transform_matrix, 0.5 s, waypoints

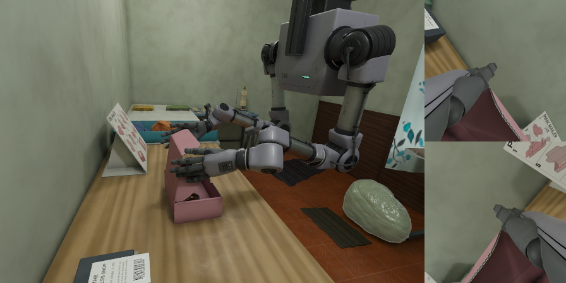R 471 -77 1016, 32 95 0, 90 -30 -31, 30, tips 56 104 75, 30 143 97, 5 154 102, -20 144 98, -44 123 84. L 471 86 1015, 31 -95 1, -90 -29 31, 30, tips 56 -104 75, 30 -144 97, 5 -153 102, -20 -141 102, -44 -123 84. Base. Camera 649 722 1256, -32 -90 -31, -95 31 6
right matrix: 0.289 0.903 0.319 0.471 -0.098 -0.304 0.948 -0.077 0.952 -0.305 0.001 1.016; gripper: 0.030; thumb: 0.056 0.104 0.075; index: 0.030 0.143 0.097; middle: 0.005 0.154 0.102; ring: -0.020 0.144 0.098; little: -0.044 0.123 0.084
left matrix: 0.292 -0.904 0.311 0.471 0.104 -0.294 -0.950 0.086 0.951 0.310 0.008 1.015; gripper: 0.030; thumb: 0.056 -0.104 0.075; index: 0.030 -0.144 0.097; middle: 0.005 -0.153 0.102; ring: -0.020 -0.141 0.102; little: -0.044 -0.123 0.084
base: 0.000 0.000 0.000

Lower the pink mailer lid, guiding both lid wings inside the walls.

right matrix: 0.454 0.837 0.305 0.490 -0.360 -0.141 0.922 -0.083 0.815 -0.528 0.237 1.036; gripper: 0.029; index: 0.031 0.143 0.097; ring: -0.020 0.146 0.097; little: -0.044 0.120 0.088
left matrix: 0.459 -0.835 0.304 0.492 0.361 -0.137 -0.922 0.092 0.812 0.533 0.239 1.035; thumb: 0.057 -0.103 0.075; ring: -0.020 -0.145 0.097; little: -0.044 -0.122 0.086
